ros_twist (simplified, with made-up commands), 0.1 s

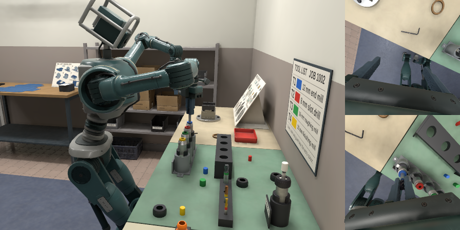R 397 -38 185, 0 0 -100, 62 -79 0, 11. L 341 239 231, 0 0 -100, 0 -100 0, 110. Base. Camera 286 -1251 512, 2 96 -27, 100 -3 0

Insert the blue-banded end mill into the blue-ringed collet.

right_twist: {linear: {x: 0.000, y: 0.000, z: -0.024}, angular: {x: 0.00, y: 0.00, z: 0.00}}
right_gripper: {position: 0.000}
left_twist: {linear: {x: 0.000, y: 0.000, z: 0.000}, angular: {x: 0.00, y: 0.00, z: 0.00}}
left_gripper: {position: 0.110}
cmd_vel: {linear: {x: 0.000, y: 0.000}, angular: {z: 0.00}}
